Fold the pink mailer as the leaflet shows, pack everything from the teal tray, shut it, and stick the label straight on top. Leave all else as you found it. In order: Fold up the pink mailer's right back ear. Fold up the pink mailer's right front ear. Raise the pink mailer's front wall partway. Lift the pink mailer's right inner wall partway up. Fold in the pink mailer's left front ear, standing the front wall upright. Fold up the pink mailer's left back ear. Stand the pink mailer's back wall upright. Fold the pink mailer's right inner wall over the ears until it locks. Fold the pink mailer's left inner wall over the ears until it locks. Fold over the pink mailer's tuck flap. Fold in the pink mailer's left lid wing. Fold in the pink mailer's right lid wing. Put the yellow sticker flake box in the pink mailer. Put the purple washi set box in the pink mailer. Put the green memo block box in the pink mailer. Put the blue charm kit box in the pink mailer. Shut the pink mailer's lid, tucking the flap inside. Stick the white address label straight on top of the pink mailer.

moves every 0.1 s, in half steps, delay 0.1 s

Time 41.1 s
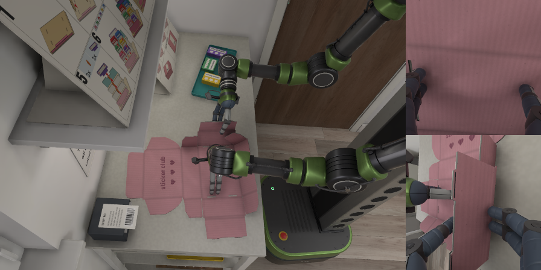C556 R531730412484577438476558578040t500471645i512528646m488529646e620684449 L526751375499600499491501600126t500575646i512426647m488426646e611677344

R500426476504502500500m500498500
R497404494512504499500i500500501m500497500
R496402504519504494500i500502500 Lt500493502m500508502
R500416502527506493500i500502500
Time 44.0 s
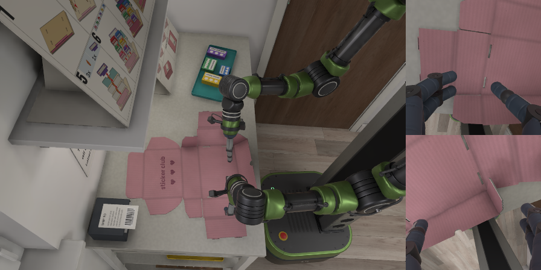C556 R544727396525596510527483595126t500425646i512574646m488574646e616682437 L540731341493599513489486598048t500533645i512469646m488469646e630684332

R524514462536534499500 L637498493502506504500t500498500i500502500m500502500
R524510460536534503500 L629528512502504504500t500496500i500502500m500502500
R524508458533534507500 L610562531504502504500t500499501
R523506454531534511500 L582592542504498504500t500497500i500502500m500502500
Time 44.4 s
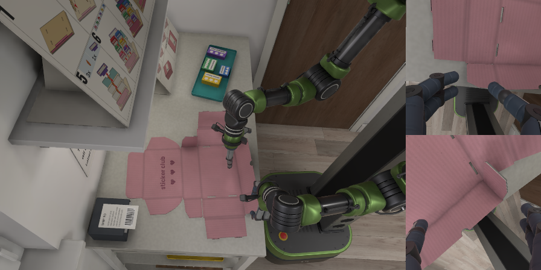C556 R548729391530592525543464583126t500425646i512574646m488574646e615681432 L561730338491599514493485599040t500529645i512472646m488472646e651687336

R518520460525530510500 L552592539504498504500t500501500i500500501m500500501
R511540473 L528564527
R507556489 Li500499500
R502556498502502502500
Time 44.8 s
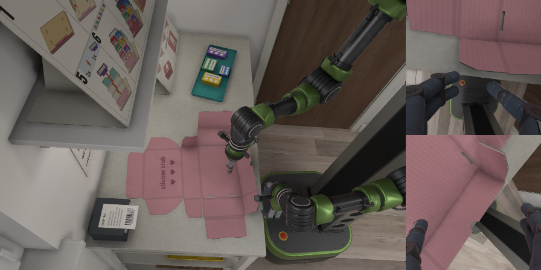C556 R551732384530589534558455568126t500425646i512574646m488574646e615680427 L572743344489598516493483598039t500528645i512472647m488472647e663686339

R502548500
R502538502
R506532505
R509530509
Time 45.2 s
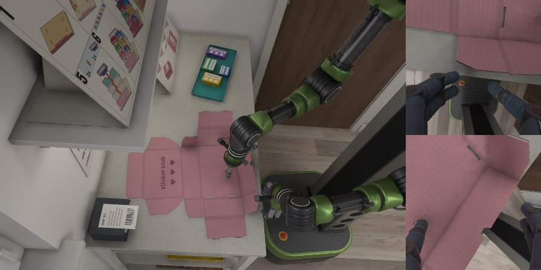C556 R551740384530589534559454567126t500425646i512574646m488574646e615680427 L572744345488598516493483598040t500529645i512472646m488472647e664686340

R511526511 L502500500
R515528515
R515530515
hold
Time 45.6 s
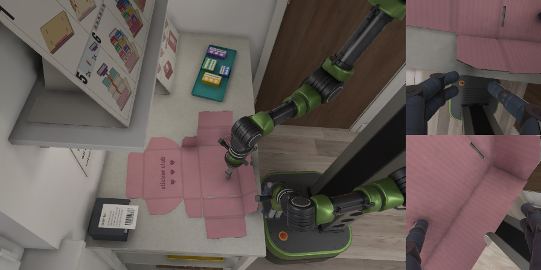C556 R552743384528591532560458568126t500425645i512574646m488574646e617681429 L573744344488598516493483598040t500529645i512472646m488472647e663686340

R511526513
hold
hold
hold
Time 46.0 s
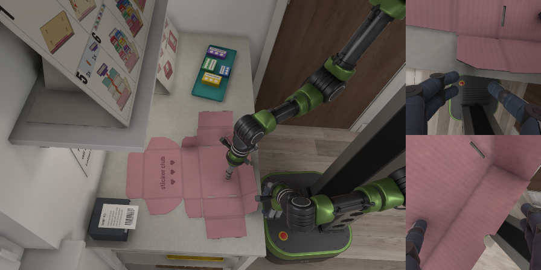C556 R552744385526592530561461569126t500424645i512574646m488574646e619682430 L573744345488598516493483598040t500529645i512472646m488472647e663686340

hold
hold
L496500502
Rt500502501
hold
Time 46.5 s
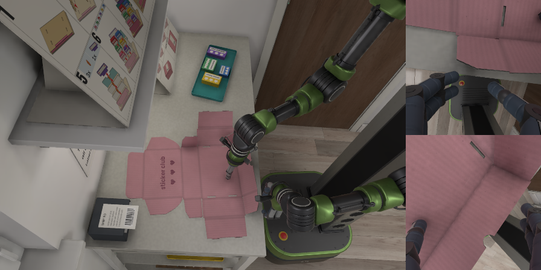C556 R552744385525592529561461569126t500424645i512574646m488574646e619682430 L572744345488598516493483598040t500529645i512472646m488472647e663686340

L498500502
L498500502
Rt500503501
Rt500503502
L490502499500500504500
Rt500503502 L476504496499500510500
L465500493499500514500
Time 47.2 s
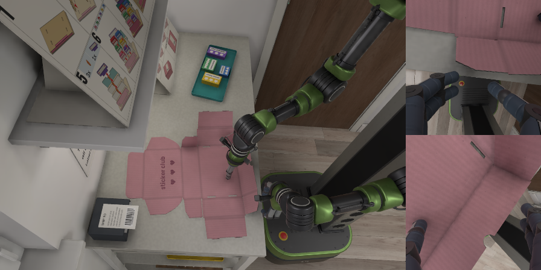C556 R552744385525592529561461569126t500424645i512574646m488574646e619682430 L572744345488598516493483598040t500529645i512472646m488472647e663686339

L457488490498500516500
Rt500504501 L453482487499500514500
L450480481
R505524511511494491500 L456488480
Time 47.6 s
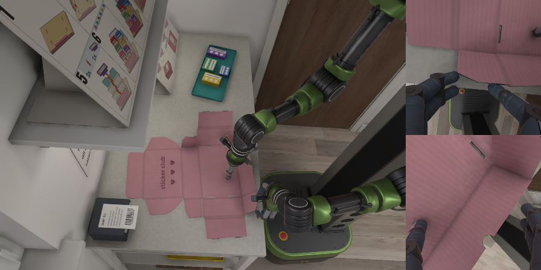C556 R552744385525592529561461569126t500424645i512574646m488574646e619682430 L566743343480597516494483598041t500530645i512472646m488472647e661686339

R500528516507484493500 L471494485
R496530522502474496500t500504502
R494532525500466498500 Lt500499500
R492534525500464498500
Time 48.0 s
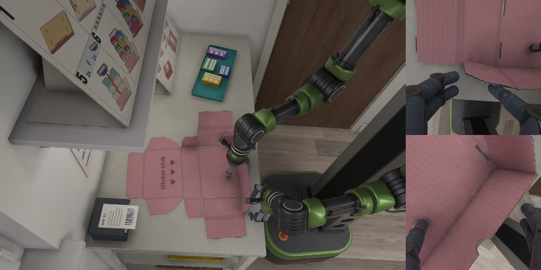C556 R551744385522593529557464574126t500426645i512574646m488574646e620683431 L560741341478596515495483598041t500530645i512472646m488472647e656686338

R490534525500464500500
R492532521502470498500 L493502491
R496530518504480496500 L482508476
L473508469
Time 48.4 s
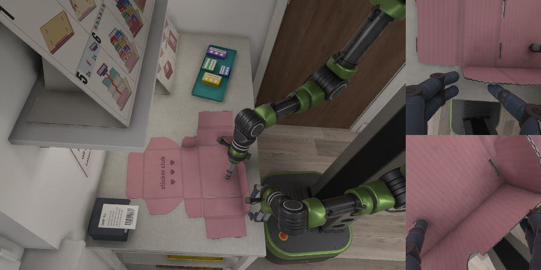C556 R549746388512596526543472586126t500425645i512576646m488574646e622684434 L560741340478596515495483598040t500529645i512472646m488472647e656686338

Ri500496502 L462506474
R505524509 L453504489
L443502503
Ri500496502 L440500518
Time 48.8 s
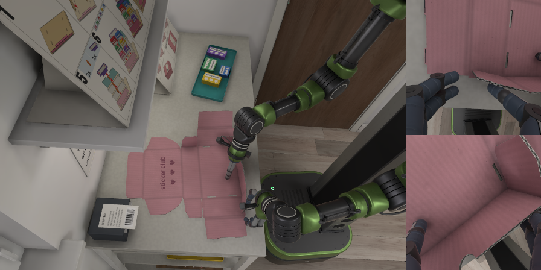C556 R548746389510597524540474588126t500424645i512576646m488574646e623684435 L555742336478596515495483598040t500529645i512472646m488472647e650686336

Ri500496502 L443500531
L452500544t500501500
L463502555
L478502562
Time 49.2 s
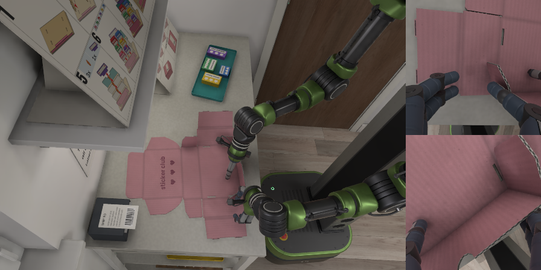C556 R548746389510597524540474588126t500424645i512574647m488574646e623684435 L546742340478596515495483598039t500528645i512472646m488472647e643686334

Rt500505502 L494502566t500501501
L510500565
L524500559t500501501
Ri500497501 L535500550
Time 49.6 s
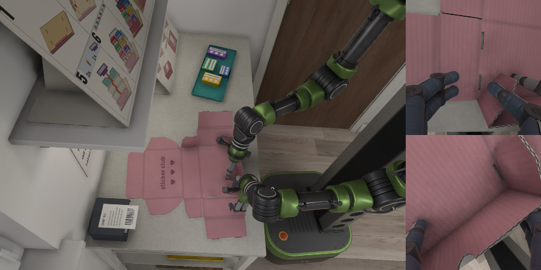C556 R548746389510597524540474588126t500424645i512574647m488574646e623684435 L544743350478596515494483598040t500529646i512472646m488472647e642686335

L543502538t500502500
L538500526
hold
L499502494t500501500
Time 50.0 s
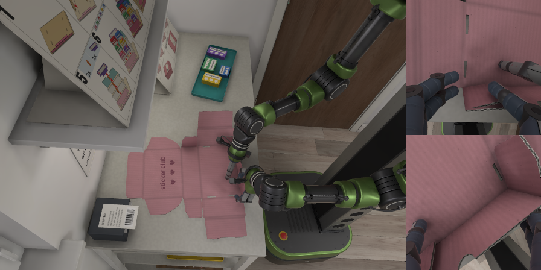C556 R548746389510597524540474588126t500424645i512574646m488574646e623684435 L550742357478596515494483598041t500529646i512472646m488472647e649686336

Rt500507503 L465502468t500501500
L450484459
Ri500495501 L457450466
L460442474502500498500
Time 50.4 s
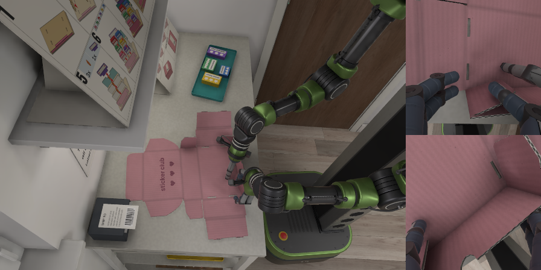C556 R548746389510597524541474588126t500423645i512575646m488574646e623684435 L547742354478596515494483598041t500530646i512472646m488472647e646686336

Rt500507503i500496501 L442464472507500495500t500499500
Rt500507503 L419496462509500491500
Rt500508503 L400516452511500487500
L395524448512502483500
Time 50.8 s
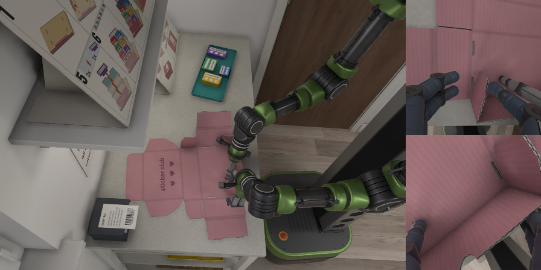C556 R548746389510597524540474588126t500423645i512573646m488574646e623684435 L539736350480596518494481598041t500530646i512472646m488472647e636685334

Ri500498501 L393526447514502483500
Rt500508503 L400524450514502483500
R507522509515498491500i500498501 L412524457511500485500
Rt500508503i500498502 L421522462511500485500
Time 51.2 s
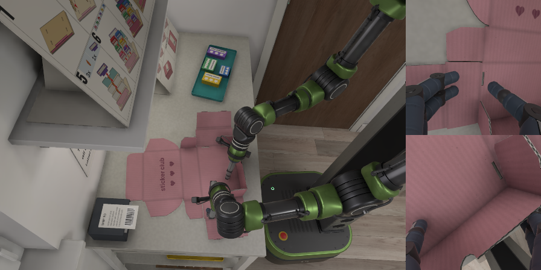C556 R548746388510597524540475588126t500424645i512573646m488574646e623684435 L522740341490596525493474596040t500529646i512472646m488472647e612677328

L442516472509500489500
Rt500508504
L489504493
Rt500508504
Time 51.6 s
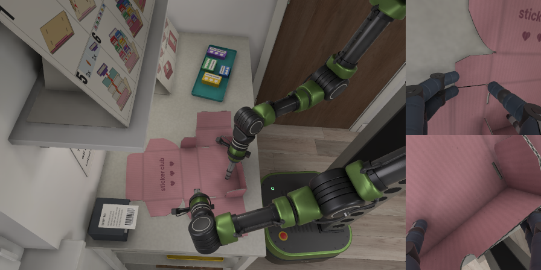C556 R548746388510597524540474588126t500425645i512576646m488574646e623684435 L511743336496595531491469595040t500529646i512472646m488472647e593664322

hold
Rt500509503i500496502
Ri500495502 L500506500
L502520500500498498500
